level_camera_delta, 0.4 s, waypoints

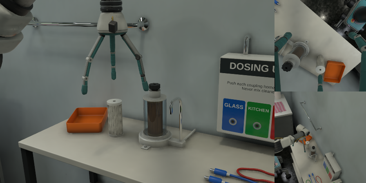R -72 231 855, -1 100 0, -91 -1 40, 175, tips 0 -96 200, 83 48 200, -83 48 200. Base. Camera 456, -1 28 96, 100 3 0

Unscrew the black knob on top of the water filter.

R516496516500516500487t500512500i490494500m510494500
